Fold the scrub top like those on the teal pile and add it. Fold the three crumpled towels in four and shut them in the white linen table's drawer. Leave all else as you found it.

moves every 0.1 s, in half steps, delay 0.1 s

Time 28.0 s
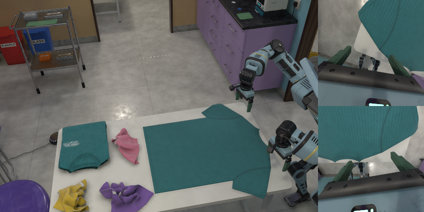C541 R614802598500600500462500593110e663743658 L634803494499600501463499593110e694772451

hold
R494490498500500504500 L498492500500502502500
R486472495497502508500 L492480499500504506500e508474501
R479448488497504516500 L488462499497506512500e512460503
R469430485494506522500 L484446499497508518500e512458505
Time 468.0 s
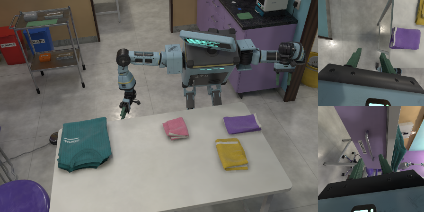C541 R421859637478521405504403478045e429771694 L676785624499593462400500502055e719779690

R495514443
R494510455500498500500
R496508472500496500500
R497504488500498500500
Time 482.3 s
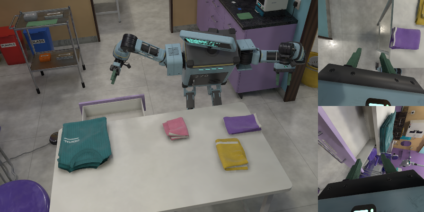C541 R404817688473543414512413452057e443739685 L677785624499593462400500502055e719779691

R481482492492506521500e500498502
R479478492490508525500e500500504
R477476492490510529500e501498508
R474472494489512533500e501496510
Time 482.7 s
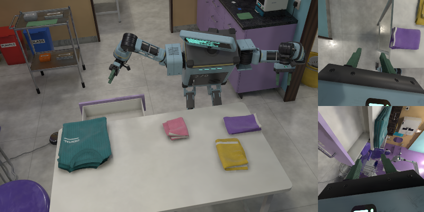C541 R400813686462532413524413457057e443738686 L676785624499593462400500502055e719779691

R472468498489516537500
R470466502491518539500
R469464508493522542500
R471460514492526544500
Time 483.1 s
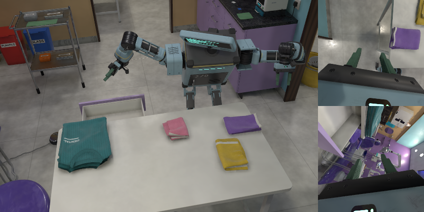C541 R395807685448515416541418460057e444737689 L676785624499593462400500502055e719779691

R472460520494530544500
R476458526496534544500
R477458534498540544500
R481460543501546540500
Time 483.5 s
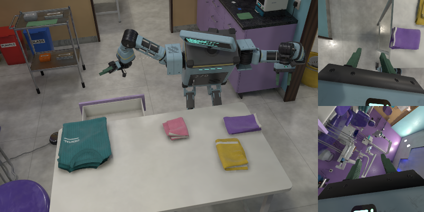C541 R388797690427489432557434450057e444735693 L676785624499593462400500502055e719779691

R484462551503550536500
R487464557501552532500
R491470565500556528500e506492531
R494474574498558520500e509490539
